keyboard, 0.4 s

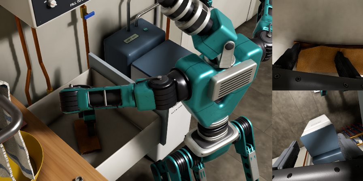R 263 1023 1413, 0 100 0, -84 0 -54, 94. L -196 1389 1160, 0 100 0, 15 0 -99, 85. Camera 2041, 0 71 71, 100 0 0

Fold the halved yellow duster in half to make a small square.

L> a9 r28 w1 i2 q1 x9
